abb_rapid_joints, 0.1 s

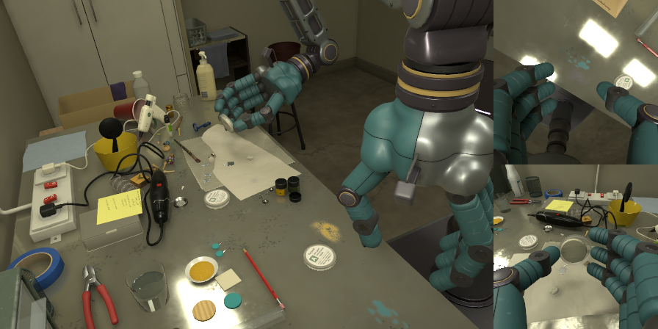R joints 34 70 -26 122 -47 -94 78, 585 -411 118, 94 13 -32, 14 -99 0, 55, tips 0 -43 232, 37 35 234, 0 40 235, -37 34 234. L joints -49 114 -96 120 100 88 57, 559 240 181, -1 0 -100, 57 -82 0, 76, tips 0 54 232, 37 -50 235, 0 -51 235, -37 -50 234. Torso joints 243. Camera 899 535 610, -28 -79 -55, -91 40 -10
T_ROB_R: MoveAbsJ [33.5,70.5,-25.5,122.1,-47.2,-94.4,77.8], vmax, fine, tool0;
T_ROB_R: g_MoveTo 54.6;
T_ROB_R: Set_thumb [0.0,-43.2,231.7];
T_ROB_R: Set_index [36.8,34.6,233.9];
T_ROB_R: Set_middle [0.0,39.7,234.9];
T_ROB_R: Set_ring [-36.8,34.2,233.8];
T_ROB_L: MoveAbsJ [-48.7,113.7,-96.4,119.9,100.4,88.4,56.9], vmax, fine, tool0;
T_ROB_L: g_MoveTo 76.1;
T_ROB_L: Set_thumb [0.0,53.5,231.9];
T_ROB_L: Set_index [36.8,-49.8,234.5];
T_ROB_L: Set_middle [0.0,-50.9,234.6];
T_ROB_L: Set_ring [-36.8,-50.1,234.3];
Set_torso [242.5];

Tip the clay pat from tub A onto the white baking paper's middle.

T_ROB_R: MoveAbsJ [39.0,76.7,-22.4,115.8,-50.7,-103.4,75.1], vmax, fine, tool0;
T_ROB_R: g_MoveTo 40.0;
T_ROB_R: Set_thumb [0.0,-40.1,231.3];
T_ROB_R: Set_index [36.9,34.9,233.8];
T_ROB_R: Set_middle [0.0,34.7,233.7];
T_ROB_R: Set_ring [-36.9,34.5,234.0];
T_ROB_L: MoveAbsJ [-48.8,113.8,-96.4,119.9,100.4,88.3,56.9], vmax, fine, tool0;
T_ROB_L: Set_thumb [0.0,53.4,232.0];
T_ROB_L: Set_index [36.9,-50.1,234.6];
T_ROB_L: Set_middle [0.0,-50.4,234.5];
T_ROB_L: Set_ring [-36.9,-50.3,234.4];
